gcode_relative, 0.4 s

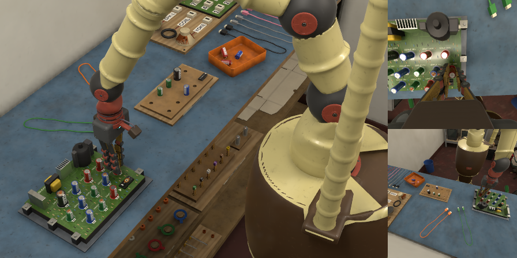R 557 116 825, 1 -1 -100, -12 -99 0, 16. Camera -86 982 1961, 31 -66 -69, -90 -44 1

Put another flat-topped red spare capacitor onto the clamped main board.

G91 G1 X0.4 Y0.1 Z-6.2 A0.0 B0.0 C0.0 S0.0
